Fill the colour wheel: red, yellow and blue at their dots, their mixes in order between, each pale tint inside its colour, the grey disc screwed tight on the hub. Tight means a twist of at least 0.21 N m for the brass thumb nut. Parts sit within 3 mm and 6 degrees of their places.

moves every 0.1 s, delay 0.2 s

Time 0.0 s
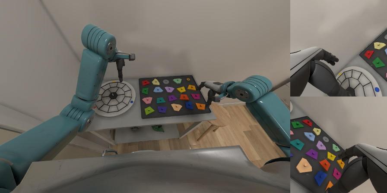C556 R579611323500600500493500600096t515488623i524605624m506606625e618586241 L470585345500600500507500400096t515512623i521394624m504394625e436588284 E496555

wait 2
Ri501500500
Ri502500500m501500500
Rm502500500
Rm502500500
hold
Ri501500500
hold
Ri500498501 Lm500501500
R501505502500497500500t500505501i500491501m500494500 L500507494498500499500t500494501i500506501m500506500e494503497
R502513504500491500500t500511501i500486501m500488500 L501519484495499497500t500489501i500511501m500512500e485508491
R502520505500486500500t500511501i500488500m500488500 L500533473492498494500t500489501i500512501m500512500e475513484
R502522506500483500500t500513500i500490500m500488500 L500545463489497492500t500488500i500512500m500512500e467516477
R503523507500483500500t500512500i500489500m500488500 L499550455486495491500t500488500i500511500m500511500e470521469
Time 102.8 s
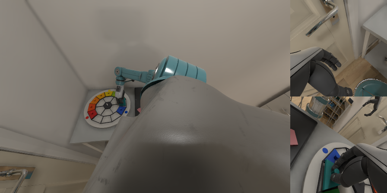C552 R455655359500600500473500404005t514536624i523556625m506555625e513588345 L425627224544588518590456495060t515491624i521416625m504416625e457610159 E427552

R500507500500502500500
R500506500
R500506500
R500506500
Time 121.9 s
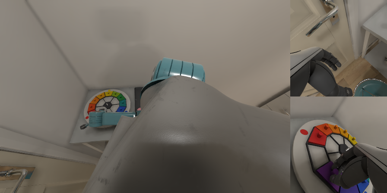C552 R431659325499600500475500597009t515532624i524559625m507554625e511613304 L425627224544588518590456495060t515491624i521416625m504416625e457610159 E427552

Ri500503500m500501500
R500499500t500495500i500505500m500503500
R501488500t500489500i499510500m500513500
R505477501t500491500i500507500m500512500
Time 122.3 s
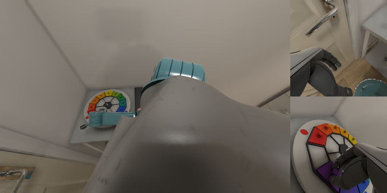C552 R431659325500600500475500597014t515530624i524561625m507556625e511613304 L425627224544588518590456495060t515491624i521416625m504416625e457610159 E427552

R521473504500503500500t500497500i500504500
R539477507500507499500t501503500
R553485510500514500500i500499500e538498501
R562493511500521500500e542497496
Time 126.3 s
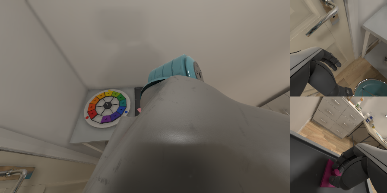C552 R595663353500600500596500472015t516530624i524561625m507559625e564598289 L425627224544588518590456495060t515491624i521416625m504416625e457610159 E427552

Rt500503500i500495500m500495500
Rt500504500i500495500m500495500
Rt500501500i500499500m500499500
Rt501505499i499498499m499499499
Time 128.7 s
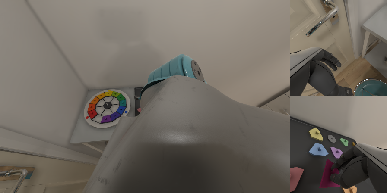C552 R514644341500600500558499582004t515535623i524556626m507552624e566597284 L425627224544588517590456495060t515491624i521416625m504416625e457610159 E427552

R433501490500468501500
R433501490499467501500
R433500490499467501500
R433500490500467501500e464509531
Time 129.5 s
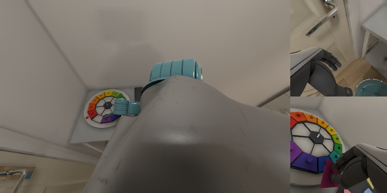C552 R458645332501600501468500595004t515535623i524556626m507552625e541607310 L425627224544588517590456495060t515491624i521416625m504416625e457610159 E427552

R434501490499470501500
R436503491500474501500
R444510492500481501500
R455517493499489501500
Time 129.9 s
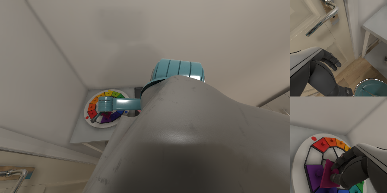C552 R431645328501600500430501571004t515535624i524556626m507552624e522608320 L425627224544588517590456495060t515491624i521416625m504416625e457610159 E427552

R473522496499495501500
R489522498
R498515500
Rt501507498m500499500
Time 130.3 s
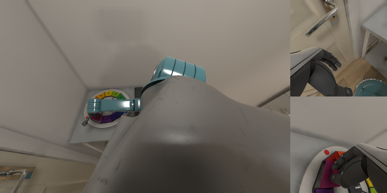C552 R415652326501600500420501560004t515535624i524556626m507552624e508608319 L425627224544588517590456495060t515491624i521416625m504416625e457610159 E427552

Rt500505499i499493498m500500501
hold
hold
R499503502500503501500t501507498
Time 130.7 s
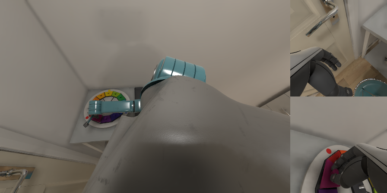C552 R415655326500600500420500560005t514534624i524555626m507552625e508608318 L425627224544588518590456495060t515491624i521416625m504416625e457610159 E427552

R498507503500506501500
R499508502500505500500
R499506501t502507498m500499499
R500505500
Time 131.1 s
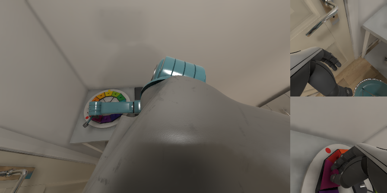C552 R415657327500600500424500565004t514534624i524555626m507552626e507609317 L425627224544588518590456495060t515491624i521416625m504416625e457610159 E427552

R500506500t502509498
Rt502510497i498494497m500499500
R500502500
hold
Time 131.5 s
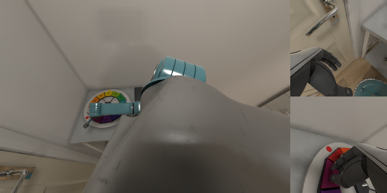C552 R414659327500600500424500565004t514534624i524555625m507552625e507609316 L425627224544588518590456495060t515491624i521416625m504416625e457610159 E427552

hold
R500500500
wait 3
Rt501506499i499496499
Rt500501500i500499500m500499500
Rt500499500i500501500m500501500
Rt500498500i500501500m500502500
Rt500498500i500502500m500503500
Rt500497500i500503500m500503500
Rm500503500
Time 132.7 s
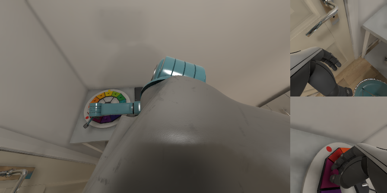C552 R415659327500600500424500565008t514532624i524557626m507553625e507609316 L425627224544588518590456495060t515491624i521416625m504416625e457610159 E427552

hold
Rt500498500m500501500
hold
R500496500t501495500i500505500m500505500
R502485501t501490500i500510500m500512500
R509476503500502500500t501494500
R526474506500508500500t500499500i500505500
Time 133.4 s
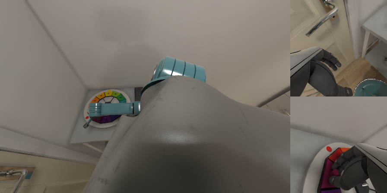C552 R415658327500600500424500565015t514528624i524560625m507557625e507609316 L425627224544588518590456495060t515491624i521416625m504416625e457610159 E427552

R543479510500516500500t500503500
R556488513500524500500
R563496514500529499500
R565500515500532499500e541501484
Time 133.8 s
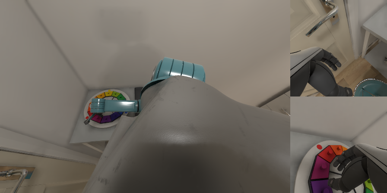C552 R425648329499600500432499573030t515524624i524568625m507568625e515609317 L425627224544588518590456495060t515491624i521416625m504416625e457610159 E427552

R565501515500532499500e539499483
R565501515500532499500e538497481
R566501515500533499500e536496478
R566501516500533499500e533495477
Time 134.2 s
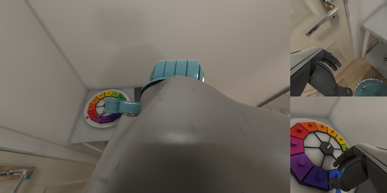C552 R451647335499600500469500595028t515525624i524568625m507569625e532610311 L425627224544588518590456495060t515491624i521416625m504416625e457610159 E427552

R564502515500531499500e531493477
R560505514501528499500e527492478
R551510512501523499500e522492480
R535518508500514499500e515494486
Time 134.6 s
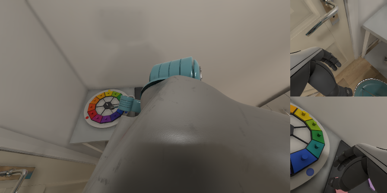C552 R478647341499600499514501599028t515525624i524568625m507569625e547607302 L425627224544588518590456495060t515491624i521416625m504416625e457610159 E427552

R519520504500507499500
R508513502
hold
hold
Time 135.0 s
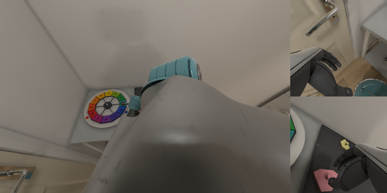C552 R494654345500600500536500593028t515525624i524568625m507569625e554605295 L425627224544588518590456495060t515491624i521416625m504416625e457610159 E427552

R500509499
R500518500t500503500i500497500m500497500
R500520500t500505500i500495500m500495500
R500516500i500495500m500495500
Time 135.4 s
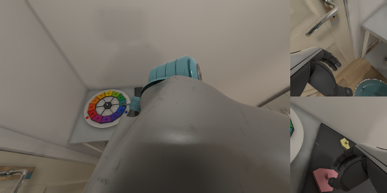C552 R495656345500600500537500593028t515525624i524568625m507569625e554605295 L425627224544588518590456495060t515491624i521416625m504416625e457610159 E427552

R500509499t500504500i500495500m500494500
Rt500504500i500495500m500494500
R500501500i500495500m500494500
Rt500504500i500494500m500494500
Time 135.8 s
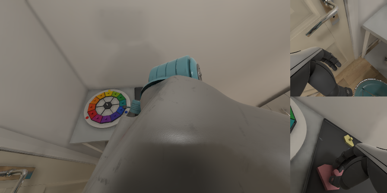C552 R495663345500600500537500593018t515530624i524563625m507563626e553605293 L425627224544588518590456495060t515491624i521416625m504416625e457610159 E427552

Rt500504500i500494500m500494500
Rt500504500i500494500m500494500
R500500500t500499500i499494500m500500499
Rt500505499i499498499m500498499
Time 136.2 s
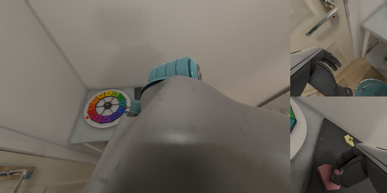C552 R495663345500600500537500593007t515533625i524556626m507556626e553605293 L425627224544588518590456495060t515491624i521416625m504416625e457610159 E427552

Rt500509497i499497498m499497498
R500499500t501511497i499499498
R500490500t501509497i499497498
R499479500500499500500t501507498m500496498e504497505
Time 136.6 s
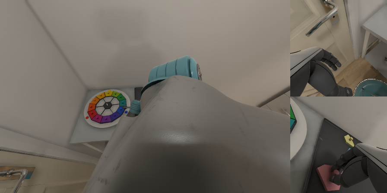C552 R495663345500600500537500593006t515533625i524554626m507555626e553605293 L425627224544588518590456495060t515491624i521416625m504416625e457610159 E427552

R493468500500495500500e503497511
R484462500500490500500e500498516
R471468500500480500500e496499523
R460479499500471500500t500508497i499495498e494497530
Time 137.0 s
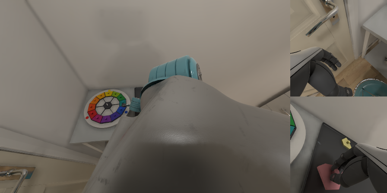C552 R494655345500600500534500594005t516535624i524555625m506555625e554604295 L425627224544588518590456495060t515491624i521416625m504416625e457610159 E427552

R455490499500466500500t500509497m500496498e492496534
R453496499500465500500t500510497m500495498e490495535
R453500499499465500500
R452500499499465501500
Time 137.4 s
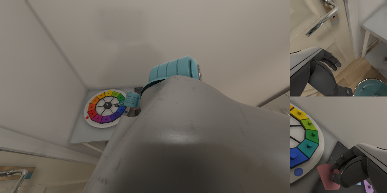C552 R479645345500600500497500600005t516535624i524555625m506555625e552603307 L425627224544588518590456495060t515491624i521416625m504416625e457610159 E427552

R452500499499465501500
R452500500500465501500
R452500500500464501500
R452500499499464501500
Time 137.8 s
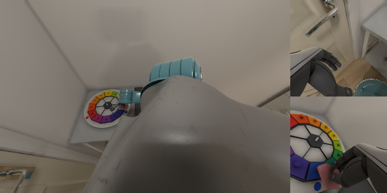C552 R459645344501600500449500586005t516535624i524555625m507555625e545601321 L425627224544588518590456495060t515491624i521416625m504416625e457610159 E427552

R452500499499465501500
R453500500499465501500
R453501500499465501500
R453503500499466501500
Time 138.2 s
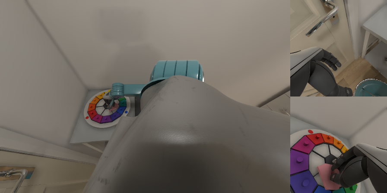C552 R439645344501600500413501549005t516535624i524555625m507555625e533595336 L425627224544588517590456495060t515491624i521416625m504416625e457610159 E427552

R455510500500471501500
R460517501500477501500
R474522500499486501500
R489521500
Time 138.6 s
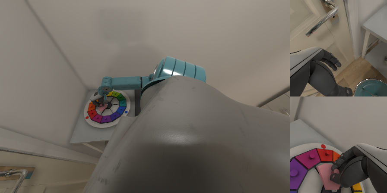C552 R420647344501600501400501504005t516535624i524555625m507555625e515590343 L425627224544588517590456495060t515491624i521416625m504416625e457610159 E427552

R498514499
R500505499
hold
hold
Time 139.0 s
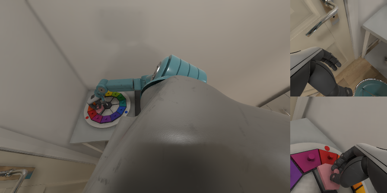C552 R413655344500600500400500491005t516535624i524555625m507555625e506592341 L425627224544588517590456495060t515491624i521416625m504416625e457610159 E427552

R500504501500496500500
R500508502500493500500
R500508502500495500500
R500506501
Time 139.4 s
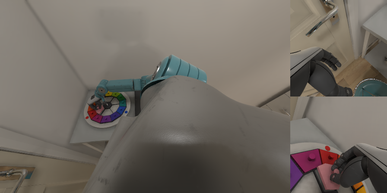C552 R413655344500600500401500489005t516535624i524555625m507555625e506592341 L425627224544588518590456495060t515491624i521416625m504416625e457610159 E427552

R500505500
R500505500
hold
R500502500
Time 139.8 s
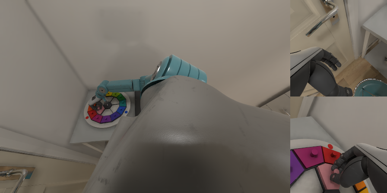C552 R413658344500600500401500485005t516535624i524555625m507555625e505592341 L425627224544588518590456495060t515491624i521416625m504416625e457610159 E427552

hold
hold
R500500500
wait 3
Rt499506498i499497499m500497498
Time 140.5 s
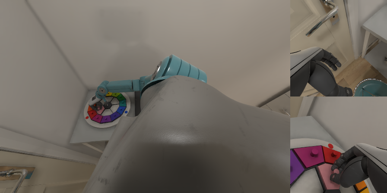C552 R413659344500600500401500485005t516535624i524555625m507554625e505593340 L425627224544588518590456495060t515491624i521416625m504416625e457610159 E427552

Rt500501500i500499500m500499500
Rt500499500i500501500m500501500
Rt500498500i500502500m500502500
Rt500498500i500502500m500503500
Rt500497500i500503500m500503500
Rt500497500i500503500m500503500
